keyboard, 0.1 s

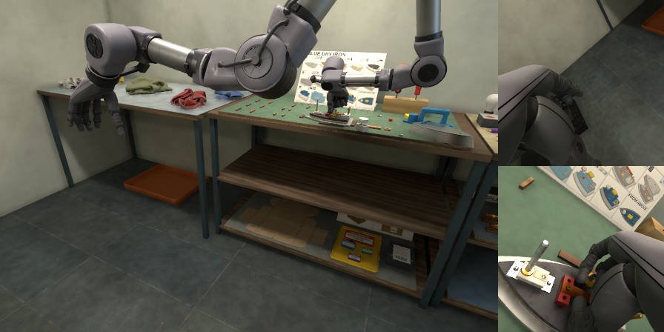R 369 313 1203, 0 100 -2, 57 2 82, 8, tips 15 30 108, 22 62 110, 5 44 73, -11 40 65, -27 38 59. L -355 216 664, 0 100 0, 85 0 -53, 96, tips 15 12 123, 26 -105 124, 5 -106 125, -16 -106 122, -40 -102 103. Base. Camera 1141, 0 43 90, 100 -1 0

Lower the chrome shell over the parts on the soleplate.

R> r9
